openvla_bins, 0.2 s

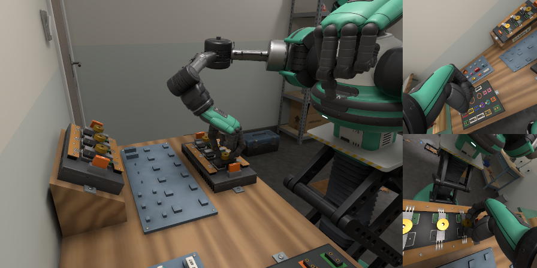R 64 51 707, 1 92 38, 99 4 -14, 18, tips 14 30 123, 23 64 124, 6 63 124, -10 40 61, -21 39 55. L 181 -58 360, 0 93 38, 93 -14 35, 0, tips 21 -44 81, 17 -48 125, 6 -43 74, -10 -40 66, -22 -38 60. Base. Camera 387, 0 -93 -38

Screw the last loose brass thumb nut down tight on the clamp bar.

128 128 128 127 212 163 9 128 128 128 128 128 128 128 128 128 128 128 126 128 128 127 128 128 128 128 128 128 0 128 128 128 128 128 128 128 128 128 128 128 128 128 128 128 128 128 128
